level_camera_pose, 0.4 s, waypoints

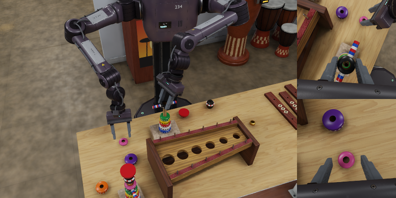R -172 1036 816, 6 90 -43, -99 0 -14, 60. L 28 878 859, -31 92 -22, -58 0 81, 37. Base. Camera 1085, -3 70 71, 100 5 0
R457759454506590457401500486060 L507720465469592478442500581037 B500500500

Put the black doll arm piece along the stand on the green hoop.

L507728465469592478442500581025
